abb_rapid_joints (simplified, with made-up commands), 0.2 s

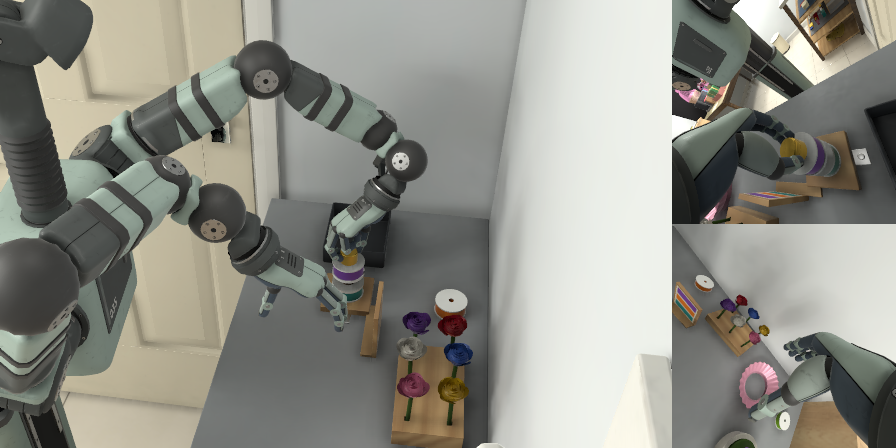R joints 161 27 65 124 66 -20 5, 411 -103 306, 0 0 -100, 100 0 0, 81, tips 13 -10 103, 18 89 104, 3 90 105, -11 90 102. L joints 125 13 -2 76 -41 -83 -124, 466 234 114, 0 -1 -100, 89 46 -1, 24, tips 13 -21 104, 20 -57 106, 5 -59 105, -8 -34 51. Torso joints 691. Base. Camera 483 -871 1112, -3 76 -65, 100 4 1
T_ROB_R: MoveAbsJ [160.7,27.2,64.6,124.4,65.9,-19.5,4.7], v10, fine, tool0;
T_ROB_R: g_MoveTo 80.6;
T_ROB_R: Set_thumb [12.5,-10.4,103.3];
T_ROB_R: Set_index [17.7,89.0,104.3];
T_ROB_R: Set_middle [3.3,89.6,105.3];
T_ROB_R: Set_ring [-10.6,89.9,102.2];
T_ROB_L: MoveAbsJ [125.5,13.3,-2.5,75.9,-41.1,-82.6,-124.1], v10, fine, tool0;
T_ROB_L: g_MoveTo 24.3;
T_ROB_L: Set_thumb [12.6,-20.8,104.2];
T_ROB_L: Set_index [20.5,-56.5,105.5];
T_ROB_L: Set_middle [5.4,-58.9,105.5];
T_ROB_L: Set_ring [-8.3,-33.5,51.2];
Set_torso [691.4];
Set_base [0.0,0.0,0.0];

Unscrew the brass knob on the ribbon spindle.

T_ROB_R: MoveAbsJ [160.7,27.1,64.6,124.3,65.9,-19.5,4.6], v10, fine, tool0;
T_ROB_L: MoveAbsJ [130.6,21.5,-0.9,84.5,-33.3,-69.4,-109.6], v200, fine, tool0;
T_ROB_L: g_MoveTo 9.5;
T_ROB_L: Set_thumb [13.6,-31.8,101.2];
T_ROB_L: Set_index [19.5,-49.5,103.5];
T_ROB_L: Set_middle [4.6,-50.6,103.1];
T_ROB_L: Set_ring [-8.3,-33.5,49.2];
Set_base [-0.1,0.0,0.0];
